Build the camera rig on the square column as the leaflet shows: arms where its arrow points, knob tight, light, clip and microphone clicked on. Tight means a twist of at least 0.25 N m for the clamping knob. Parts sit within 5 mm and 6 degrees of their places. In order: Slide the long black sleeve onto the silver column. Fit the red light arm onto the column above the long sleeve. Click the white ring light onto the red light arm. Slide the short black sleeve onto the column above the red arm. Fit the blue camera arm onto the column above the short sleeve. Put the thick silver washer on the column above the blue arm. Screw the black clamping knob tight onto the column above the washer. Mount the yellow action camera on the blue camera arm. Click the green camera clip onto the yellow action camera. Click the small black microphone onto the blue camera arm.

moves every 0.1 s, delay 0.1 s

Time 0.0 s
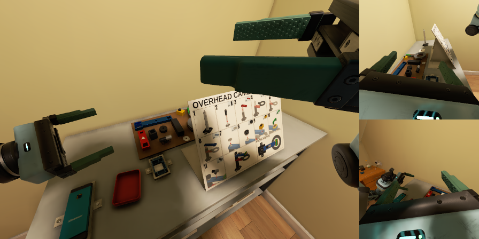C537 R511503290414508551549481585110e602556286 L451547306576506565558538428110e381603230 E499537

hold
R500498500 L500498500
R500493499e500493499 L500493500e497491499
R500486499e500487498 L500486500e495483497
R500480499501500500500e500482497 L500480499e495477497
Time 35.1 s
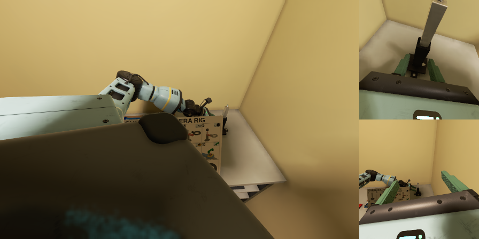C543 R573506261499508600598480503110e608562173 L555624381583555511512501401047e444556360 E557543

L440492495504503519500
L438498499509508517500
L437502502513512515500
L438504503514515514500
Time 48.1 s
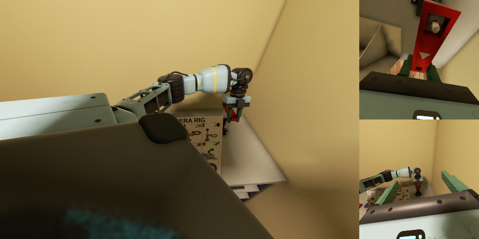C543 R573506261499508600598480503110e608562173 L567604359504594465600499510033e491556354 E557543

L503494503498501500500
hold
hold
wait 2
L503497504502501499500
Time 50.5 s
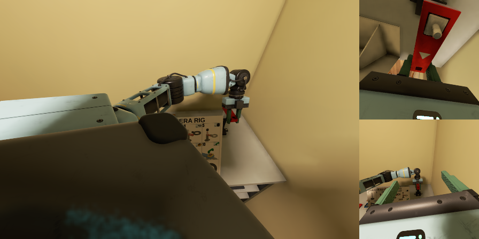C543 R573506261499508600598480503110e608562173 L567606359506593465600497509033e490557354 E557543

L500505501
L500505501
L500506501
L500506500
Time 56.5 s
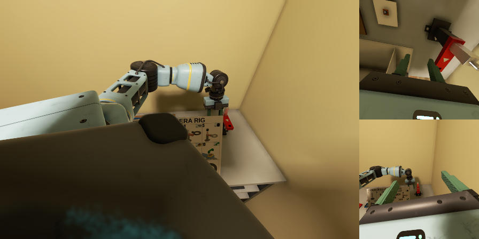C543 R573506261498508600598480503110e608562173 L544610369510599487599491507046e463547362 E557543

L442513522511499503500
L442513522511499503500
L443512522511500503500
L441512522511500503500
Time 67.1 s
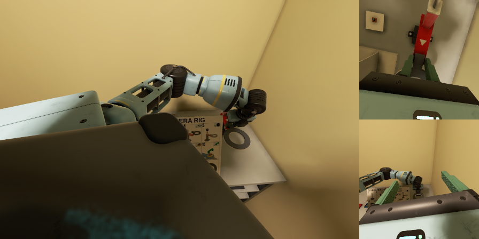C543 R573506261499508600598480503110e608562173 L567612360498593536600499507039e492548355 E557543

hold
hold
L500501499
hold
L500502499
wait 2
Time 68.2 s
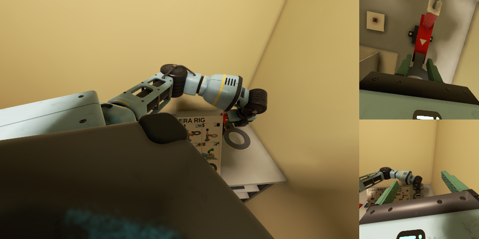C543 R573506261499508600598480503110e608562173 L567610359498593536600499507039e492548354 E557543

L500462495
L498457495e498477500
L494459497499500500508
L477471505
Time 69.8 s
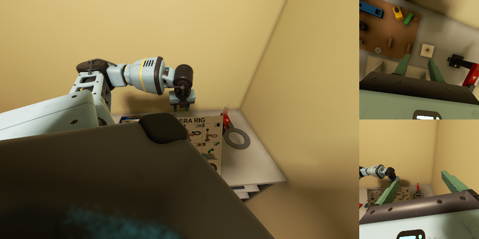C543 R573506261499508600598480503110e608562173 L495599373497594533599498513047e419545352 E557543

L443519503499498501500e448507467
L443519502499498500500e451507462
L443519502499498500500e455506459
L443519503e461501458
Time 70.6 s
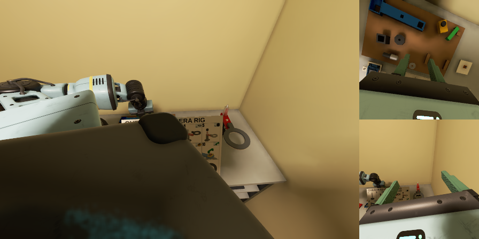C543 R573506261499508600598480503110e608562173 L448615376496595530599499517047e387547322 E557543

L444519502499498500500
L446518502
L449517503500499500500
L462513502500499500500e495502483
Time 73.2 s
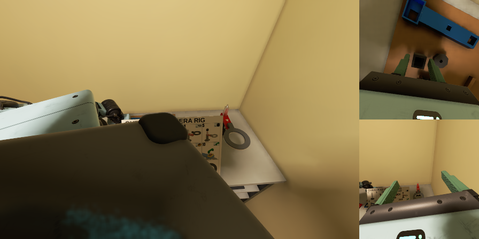C543 R573506261499508600598480503110e608562173 L415639378495595529598499520047e380550305 E557543

L500504499
hold
hold
L500500500499499500460
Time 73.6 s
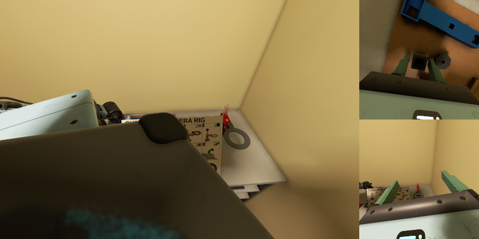C543 R573506261499508600598480503110e608562173 L415642378495595529598499520047e380551305 E557543

L500500500499499500460
L500500500500500500460
L500500500500500500467
hold
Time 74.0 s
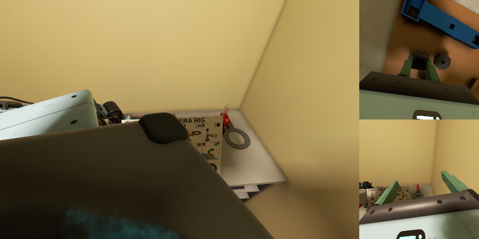C543 R573506261499508600598480503110e608562173 L415642378495596529598499520031e380551306 E557543

hold
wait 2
L500492500
L501482500500501500500
L510471500500504500500e498490496
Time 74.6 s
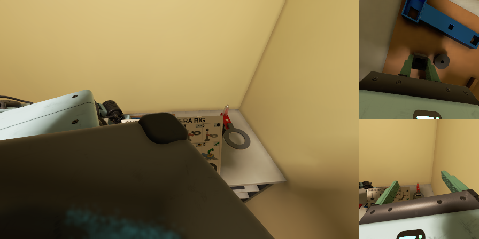C543 R573506261499508600598480503110e608562173 L415639378495596528598499520031e380551305 E557543

L522465501499507501500e500490502
L538468502498512501500e505492514
L552475502496516501500e510493527
L558478502496518501500e514496533
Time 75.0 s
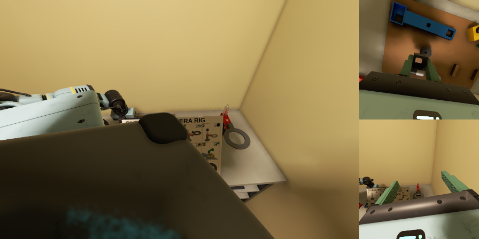C543 R573506261499508600598481503110e608562173 L427626378497596527600501507031e380546307 E557543

L559478502497519501500e517498535
L558479502497519500500e521501536
L559477502498519500500e524502537
L560478502498519500500e527501538
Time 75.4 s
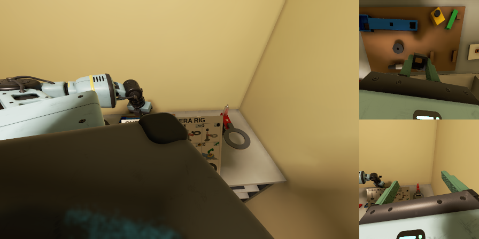C543 R573506261499508600598481503110e608562173 L456615379504597522597502475031e390545326 E557543

L559478502498519500500e531500538
L559478502498519499500e533501536
L558478503499519499500
L558478503499519499500
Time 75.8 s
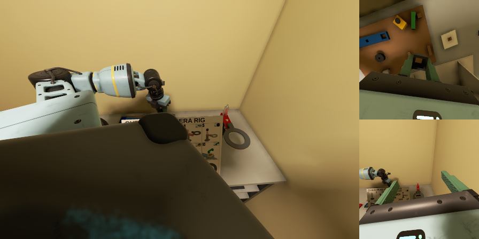C543 R573506261499508600598481503110e608562173 L478606380509598518588501452031e400546338 E557543

L558478502499519499500
L558478502500519498500
L559478502500519498500
L559479502500519498500
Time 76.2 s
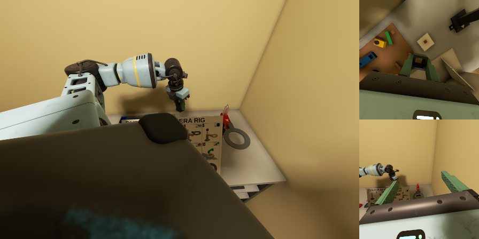C543 R573506261499508600598480503110e608562173 L504597380515598514570499429031e418544351 E557543

L560480502500519498500
L560484502501519498500e551492515
L561487502502519498500e553491511
L562491502502520497500e552493507
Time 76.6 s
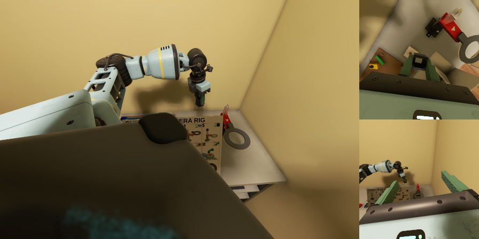C543 R573506261499508600598481503110e608562173 L533588381521597508544498410031e446541361 E557543

L563494502502520496500
L560498502502519497500
L556499502502518497500
L540506502502513497500
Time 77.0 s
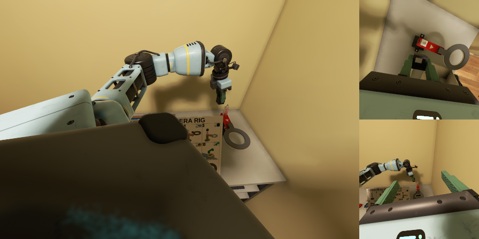C543 R573507261499508600598480503110e608562173 L556586382526596504519499402031e464540362 E557543

L524512501501507498500
L509515502501503499500
L502515501
L499510501500500499500
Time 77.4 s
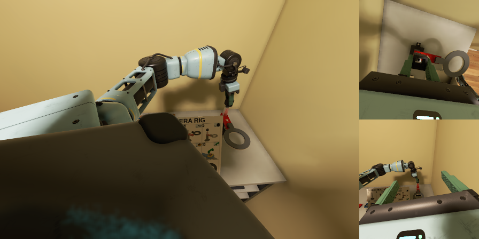C543 R573506261499508600598480503110e608562173 L566591382528596503509501400031e475542360 E557543

L499504500
hold
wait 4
L500500500
L500502500
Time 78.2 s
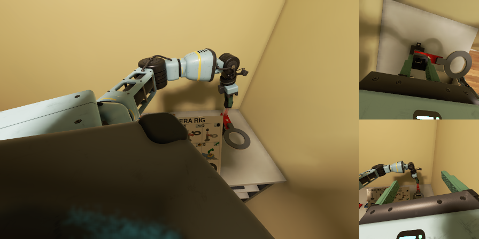C543 R573506261499508600598480503110e608562173 L565593382529596503509500400031e475543360 E557543

L500504499
L500505499
L500504500
L500504501
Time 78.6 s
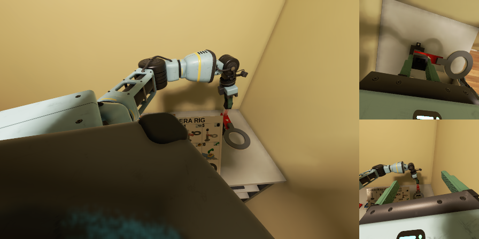C543 R573506261499508600598480503110e608562173 L565595382529596503509500400031e474544360 E557543

hold
L500501500
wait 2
L500506500
L500513500
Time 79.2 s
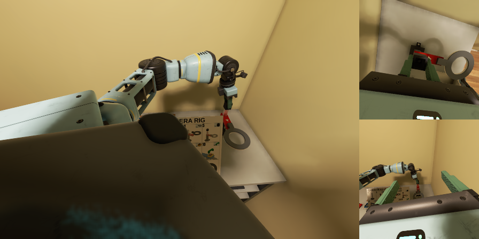C543 R573506261499508600598480503110e608562173 L565596382529596503509500400031e474544360 E557543

L500520500
L501523500
L500519500
L500513500
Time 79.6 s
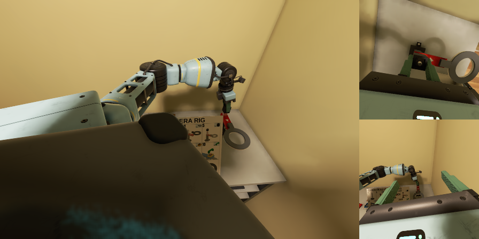C543 R573506261499508600598480503110e608562173 L566604382529596503509500400031e475548360 E557543

L500508500
L500507500
hold
L500501500500500500517
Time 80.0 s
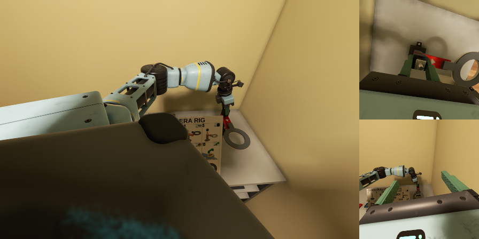C543 R573506261499508600598480503110e608562173 L565608382529596503509500400031e475549360 E557543

hold
hold
hold
hold
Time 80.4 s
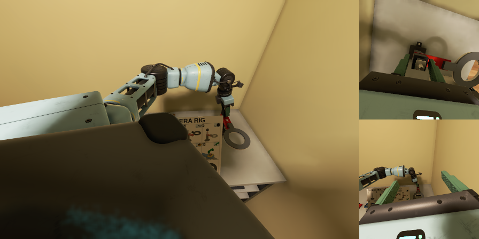C543 R573506261499508600598480503110e608562173 L566608382529596503509500400048e475550360 E557543

hold
L499492500
L497483500
L491473501e488486502
L481472502500500500508
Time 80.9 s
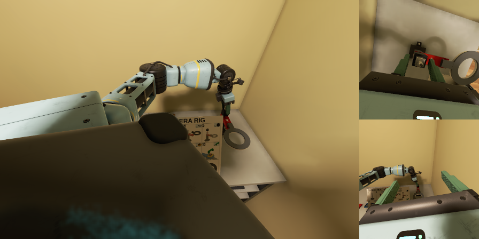C543 R573506261499508600598480503110e608562173 L564603382529596503509500400048e474548360 E557543

L464486506500501500500
L449505508
L442514510
L442515510500501499500
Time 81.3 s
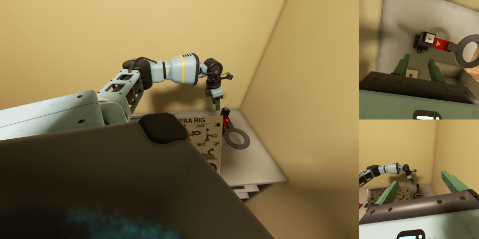C543 R574507261499508600598481503110e608562173 L548600385529596503508501400055e460545362 E557543

L443514509
L443514509
L443514509499501500500
L442515509
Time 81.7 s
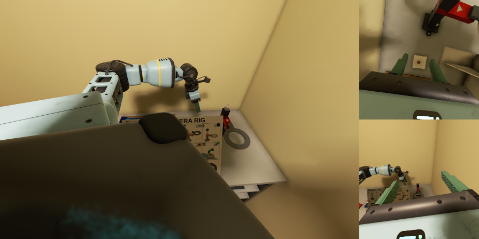C543 R573506261499508600598480503110e608562173 L523606389530595503507501400056e437547359 E557543

L442515510500501500500
L442514509
L442514509500501500500
L443514509
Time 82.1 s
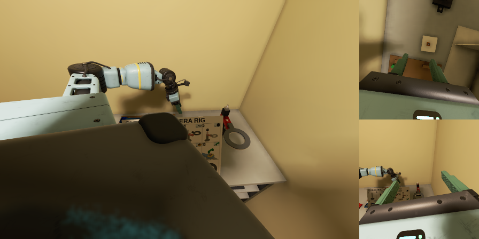C543 R573506261499508600598480503110e608562173 L494613394531595502505501400056e415545349 E557543

L443515510500501499500e470498480
L443514510e474499480
L443514509500501500500e478499482
L443514509
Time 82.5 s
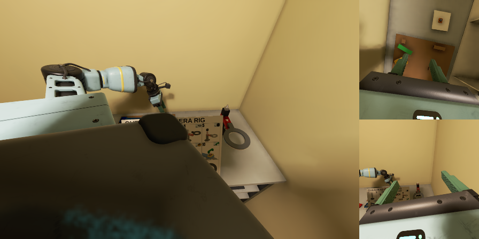C543 R573506261499508600598481503110e608562173 L469619397531595502504501400056e403543341 E557543

L444513510500501499500
L442515509
L445514509500501500500
L449513508e493504492
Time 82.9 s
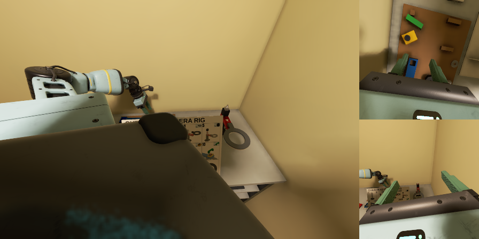C543 R573506261499508600598481503110e608562173 L447625401532595501503500400056e399543337 E557543

L462509506e496505496
L476506504e498504498
L490503502
hold
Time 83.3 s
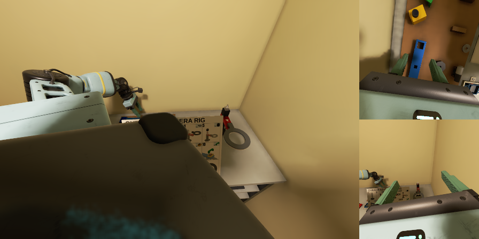C543 R573506261499508600598480503110e608562173 L433628404532595501502500400056e397545334 E557543

L500500500500501500500
L500500500
hold
hold
hold
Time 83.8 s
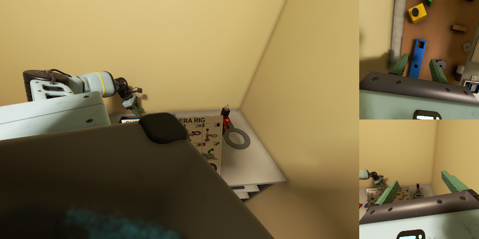C543 R573506261499508600598480503110e608562173 L433628404532595501501500400056e397545335 E557543

L500507500
L500515500
L500524500
L500529500
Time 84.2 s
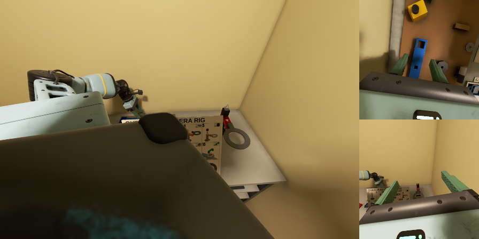C543 R573506261499508600598480503110e608562173 L433633404532595501501500400056e398545336 E557543

L500526500
L500520500
L499513500
L500508500
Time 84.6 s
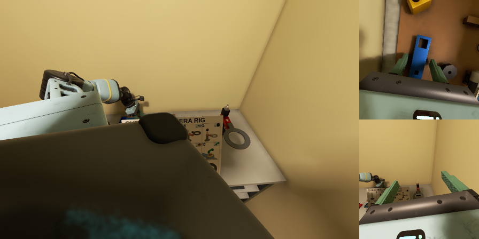C543 R573506261499508600598480503110e608562173 L433643404532595501501500400056e402548340 E557543

L500504500
hold
hold
L500500500500500500460
L500500500500500500460
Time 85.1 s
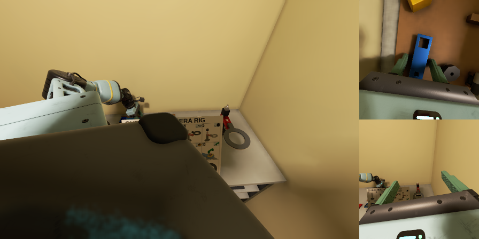C543 R573506261499508600598480503110e608562173 L433644404532595501501500400056e403548341 E557543

L500500500500500500460
L500500500500500500460
hold
hold
